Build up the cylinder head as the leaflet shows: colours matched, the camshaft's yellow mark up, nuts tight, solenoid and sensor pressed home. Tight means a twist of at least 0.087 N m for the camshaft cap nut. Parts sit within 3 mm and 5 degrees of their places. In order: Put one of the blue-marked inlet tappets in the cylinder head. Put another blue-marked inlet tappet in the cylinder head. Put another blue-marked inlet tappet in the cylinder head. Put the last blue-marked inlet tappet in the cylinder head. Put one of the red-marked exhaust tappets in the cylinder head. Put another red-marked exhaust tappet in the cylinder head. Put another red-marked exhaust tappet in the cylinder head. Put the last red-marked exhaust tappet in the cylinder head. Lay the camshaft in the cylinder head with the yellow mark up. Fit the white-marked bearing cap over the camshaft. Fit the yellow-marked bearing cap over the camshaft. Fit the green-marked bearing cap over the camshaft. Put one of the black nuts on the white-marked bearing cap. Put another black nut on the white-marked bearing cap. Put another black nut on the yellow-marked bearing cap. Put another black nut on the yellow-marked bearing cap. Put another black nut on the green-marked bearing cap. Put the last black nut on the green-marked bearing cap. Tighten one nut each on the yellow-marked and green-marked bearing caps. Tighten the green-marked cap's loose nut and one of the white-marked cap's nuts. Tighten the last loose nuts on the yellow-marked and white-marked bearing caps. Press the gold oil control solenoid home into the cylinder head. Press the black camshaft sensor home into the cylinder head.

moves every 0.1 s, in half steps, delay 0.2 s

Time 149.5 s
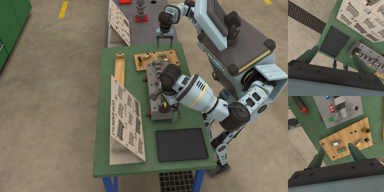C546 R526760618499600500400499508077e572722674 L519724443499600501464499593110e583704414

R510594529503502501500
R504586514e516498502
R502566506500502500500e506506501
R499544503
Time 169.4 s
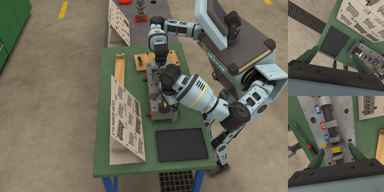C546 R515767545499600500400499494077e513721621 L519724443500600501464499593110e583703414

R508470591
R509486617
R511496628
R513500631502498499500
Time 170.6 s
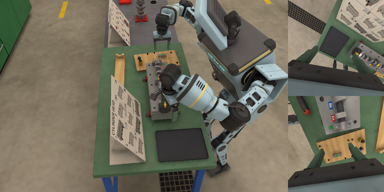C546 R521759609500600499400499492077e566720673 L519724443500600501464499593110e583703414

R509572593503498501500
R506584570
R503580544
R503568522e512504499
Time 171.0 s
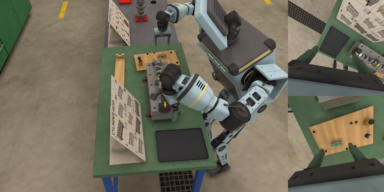C546 R523768634500600500400500491077e588722677 L519724443500600501464499593110e583703414

R501550509
R499532503
R501516502
R500508500
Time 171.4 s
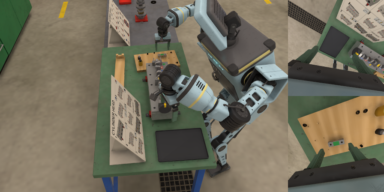C546 R524785642500600501400500491077e592722677 L519724443500600501464499593110e583704414

hold
hold
R500500500
hold
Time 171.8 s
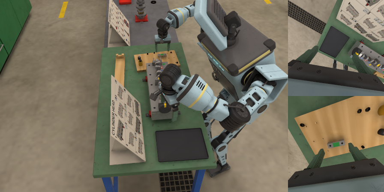C546 R524787642500600501400500491077e591722677 L519724443500600501464499593110e583703414

hold
R500518500
R500534500
R500542500
R500538500
R500528500
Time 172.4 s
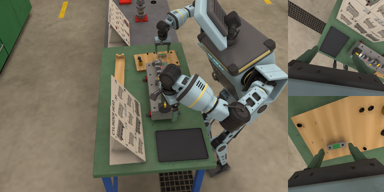C546 R524792642500600501400500491077e591722677 L519724443500600501464499593110e583703414

R501518502
hold
R500502500
hold
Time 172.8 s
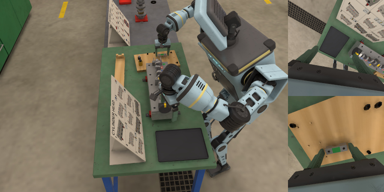C546 R523797642500600501400500491077e589721677 L519724443500600501464499593110e583703414

hold
R500500500500498500460
R500500500500498500460
R500500500500500500460
R500500500500500500490
R500490500500500500490e504510499
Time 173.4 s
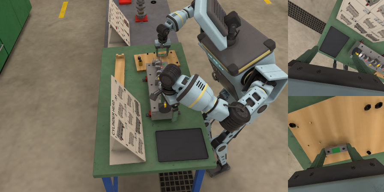C546 R523798642499600501401500490066e589721677 L519724443500600501464499593110e583703414

R500474500500500500490e510506501
R500450500e512502499
R499422498e512498499
R497400492499502498500e504500499
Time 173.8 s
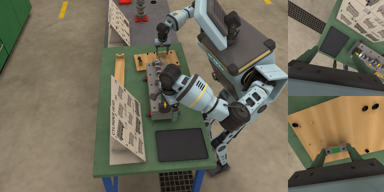C546 R524794642499600501401499490065e590722677 L519724443500600501464499593110e583703414

R494384484e490500499
R493386471500502500500e473498499
R489396455500502500500e450498497
R484416436e430500496
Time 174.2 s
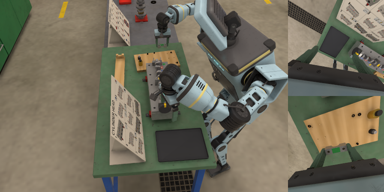C546 R523772640499600500400499491065e591722677 L519724443500600501464499593110e583703414

R480436420499502498500
R476458403
R474482390499502498500
R475494387500502500500
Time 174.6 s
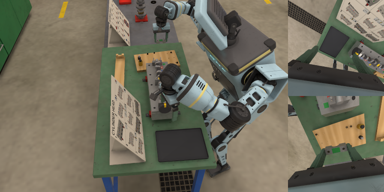C546 R520755626500600500400500492065e577721676 L519724443500600501464499593110e583703414

R476498393500502500500
R480504410
R484512426
R488518450
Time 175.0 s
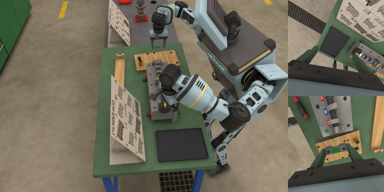C546 R515754605500600501400500493065e554719668 L519724443500600501464499593110e583703414

R494518473
R498516489
R501510497
R500504500
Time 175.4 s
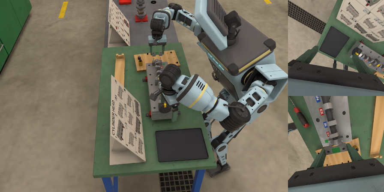C546 R512757593500600501400500494065e543720661 L519724443500600501464499593110e583703414

hold
R500500500
hold
hold
R500500500
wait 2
R499506498
R499512498
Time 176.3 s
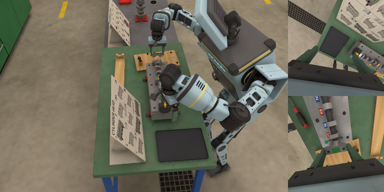C546 R512758593500600501400500494065e543720661 L519724443500600501464499593110e583703414

R499512498
R500510500
R500508500
R500510500
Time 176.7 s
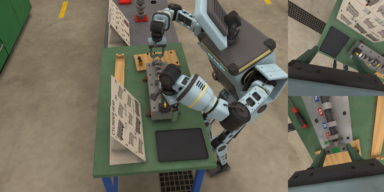C546 R512760593500600501400500494065e543720661 L519724443500600501464499593110e583703414

R500514500
R500516500
R501520502
R500522500
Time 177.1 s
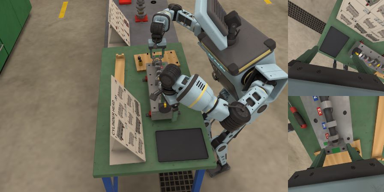C546 R512763593500600501400500494065e544721661 L519724443500600501464499593110e583703414

R500520500497500499500
R500516500
R500510500500500500500
R500506500
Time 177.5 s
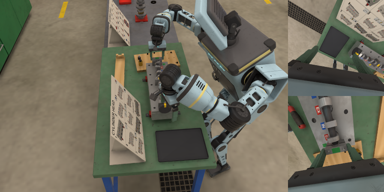C546 R512767593500600500400500494065e544722662 L519724443500600501464499593110e583703414

hold
hold
hold
R500500500500500500512
hold
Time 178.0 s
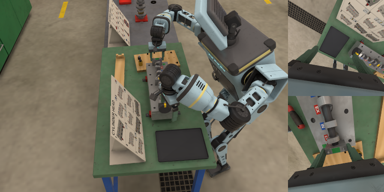C546 R512769593500600500400500494065e544722662 L519724443500600501464499593110e583703414

hold
hold
R500492500
R500474500
R500456500
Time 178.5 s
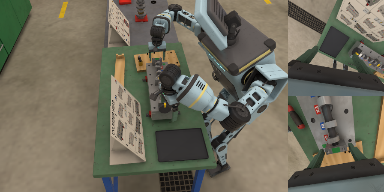C546 R512769593500600500400500494077e544722662 L519724443500600501464499593110e583703414

R500446500
R499454498
R499468498
R500482500
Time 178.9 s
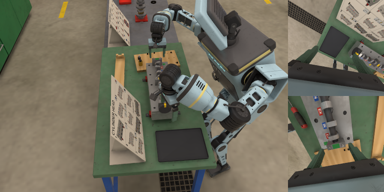C546 R512760593500600500400500494077e544721662 L519724443500600501464499593110e583703414

hold
hold
R500500500
hold
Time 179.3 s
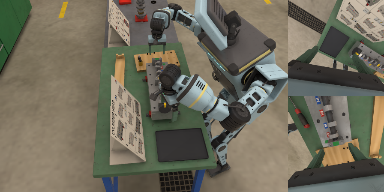C546 R512756593500600500400500494077e543720661 L519724443500600501464499593110e583703414

R494500509500500500460
R483502526500500500460
R470506544500510500460
R456508563500526500460
R453512570500544500471
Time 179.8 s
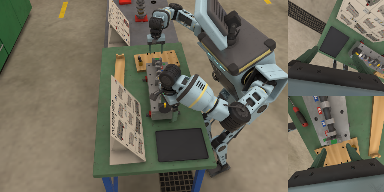C546 R511756595500600500400500494063e544720662 L519724442500600501464499593110e583703414

R459516561500558500500
R467526548501568502500
R473538539501572502500
R479552533500578500500
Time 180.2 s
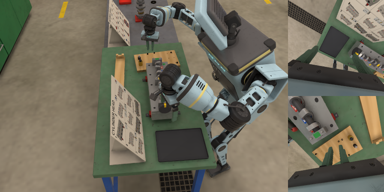C546 R501759610500600499404501530020e550721666 L519724443500600501464499593110e583703414

R483566528500586500500
R487574521500590500500
R493578512500590500500
R496576505501576502500
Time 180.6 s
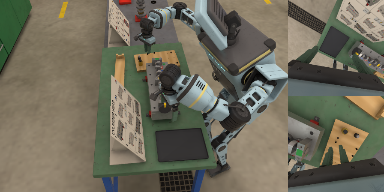C546 R496771616500600500438500579020e553722667 L519724443500600501464499593110e583703414

R499574503500552500500
R500560500500528500500
R501544502
R502528499
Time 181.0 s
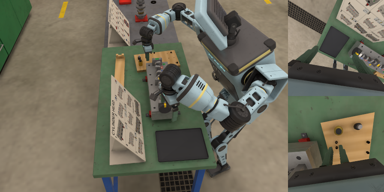C546 R495787617500600500482500598020e553723667 L519724443500600501464499593110e583703414

R502514499
R500506500
hold
hold
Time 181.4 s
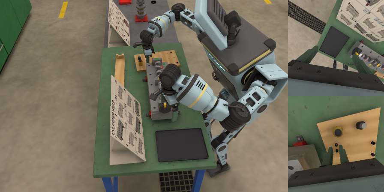C546 R496792617500600500484500599020e553724667 L519724443500600501464499593110e583703414

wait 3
R500504500500490500500
R500508500500476500500
R500512500500460500500
R500514500500450500500
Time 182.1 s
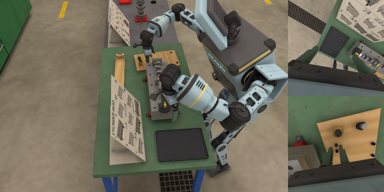C546 R495793617500600500483500599020e552724667 L519724443500600501464499593110e583703414

R498512501500450500500
R499512503500456500500
R500512500500466500500
R500516500500476500500
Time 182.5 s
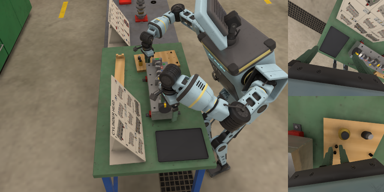C546 R495796617500600500451500587020e552725667 L519724443500600501464499593110e583703414

R500516500
R501512502
R500506500
hold
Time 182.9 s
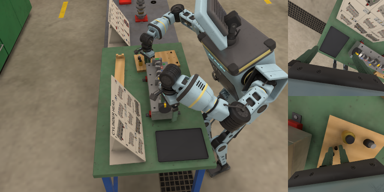C546 R495798618500600500436500577020e552726666 L519724443500600501464499593110e583703414

hold
hold
R500500500500498500480
hold
hold
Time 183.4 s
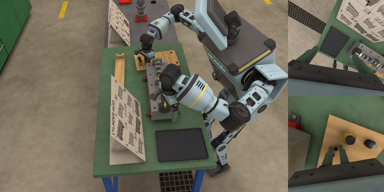C546 R495799618500600500436500577020e552726666 L519724443500600501464499593110e583703414

hold
R500490500
R500472500
R499442498
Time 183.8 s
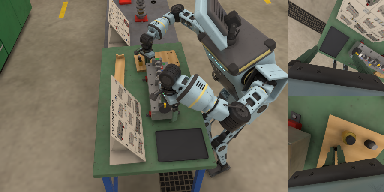C546 R495799618500600500435500576009e552726666 L519724443500600501464499593110e583703414

R500412500
R499390498
R499376496500498500500
R500376486
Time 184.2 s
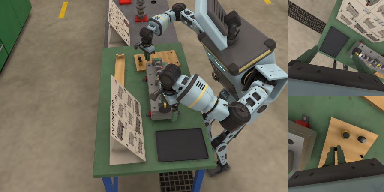C546 R495785618500600500435500576009e553724667 L519724443500600501464499593110e583703414

R503386469500496500500
R507410445
R510444421501496497500e441496465
R513476397e429500451
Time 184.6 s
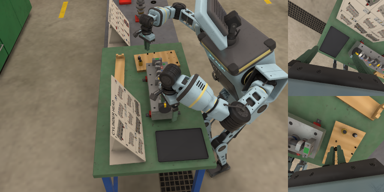C546 R496759613499600500433499575009e551722666 L519724443500600501464499593110e583703414

R516490376500496500500
R519500370500496500500
R519500367499496498500
R521502366499496498500
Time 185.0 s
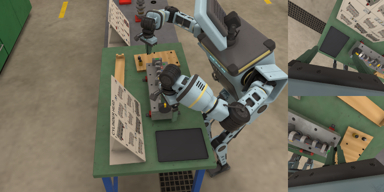C546 R499754594500600501432500573009e537722656 L519724443500600501464499593110e583704414

R519500367497496499500e432488401
R517500368498496501500e440476396
R519500367498496501500e448472393
R519502370500496500500e456472387
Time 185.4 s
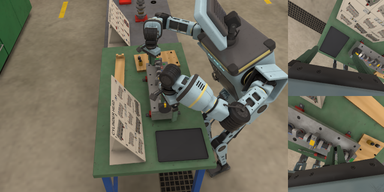C546 R503754562500600500429500571009e520722637 L519724443500600501464499593110e583703414

R519500370498496501500e465478384
R519500367498494501500e474484375
R519500367
R516500373500496500500
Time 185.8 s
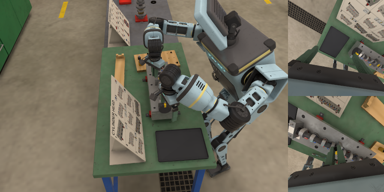C546 R507754537500600501427499569009e510717612 L519724443500600501464499593110e583703414

R515500379
R514504395498498501500
R512512417
R507520442
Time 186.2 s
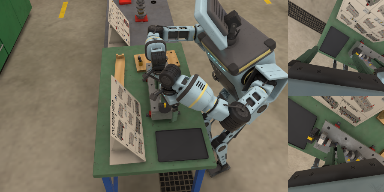C546 R511754507500600501425500567009e509714584 L519724442500600501464499593110e583703414

R503524469
R499520488
R498510497
R499504498
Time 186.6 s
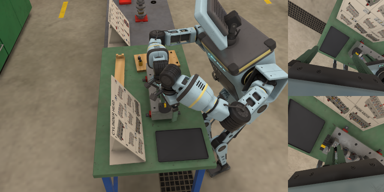C546 R513759496500600501425500566009e511716572 L519724442500600501464499593110e583703414

R500502500
hold
hold
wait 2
R503508501500498500500
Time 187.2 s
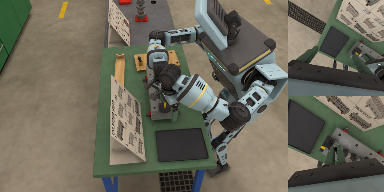C546 R512759496500600500425500566009e511717572 L519724443500600501464499593110e583703414

R503514501
R503514501
R501512502
R500510500
R498510501
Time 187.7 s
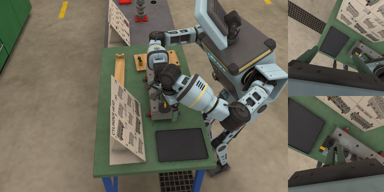C546 R513762496500600500425500566009e511718572 L519724443500600501464499593110e583703414

R500510500
R500510500
R500508500
R500506500500506500500
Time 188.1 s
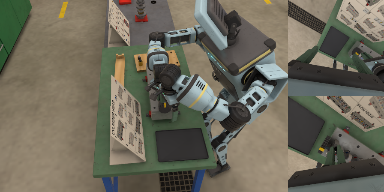C546 R513764496500600500425500566009e511719572 L519724443500600501464499593110e583703414

R501506502500546500500
R503506501500588500500
R503506501502610499500
R503506501501614497500
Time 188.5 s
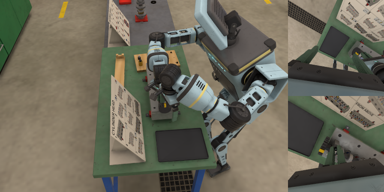C546 R513764496499600500434500575009e511719572 L519724443500600501464499593110e583703414

R502506499499614498500e500496500
R500504500500612500500
R500504500500614500500
R500504500499608498500
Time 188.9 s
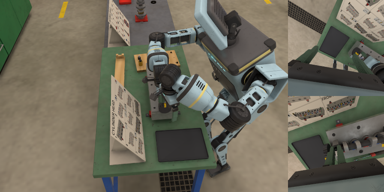C546 R513765496500600500499500600009e511719572 L519724443500600501464499593110e583703414

R500504500499570498500
hold
hold
hold
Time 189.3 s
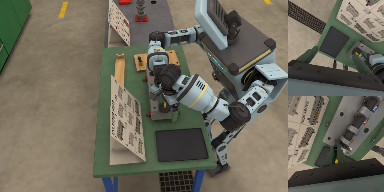C546 R513765496500600500571500570009e511719572 L519724443500600501464499593110e583703414

R501504502500500500511
hold
R500502500
hold
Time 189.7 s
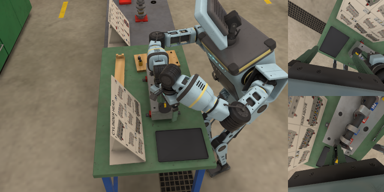C546 R513765496500600500573500569017e511719572 L519724443500600501464499593110e583703414

R499492503
R500476507
R497466528
R494466559500502500500
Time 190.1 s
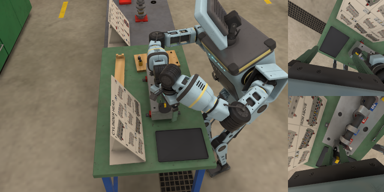C546 R513764496500600500573500569020e511719572 L519724443500600501464499593110e583703414

R492476592502504499500
R490488615502506499500
R488496626499508498500
R488500629500510500500
